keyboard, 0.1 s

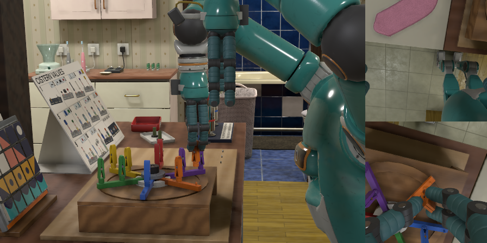R 21 288 1158, 2 100 -5, 18 -6 -98, 1, tips 0 -11 145, 12 7 146, -12 7 146. L 60 142 925, 0 100 0, 5 0 100, 126, tips 0 75 145, 12 -74 147, -12 -74 147. Base. Camera 466, 0 20 98, 100 2 0

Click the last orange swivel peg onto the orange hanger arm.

R> f7 s1 x1
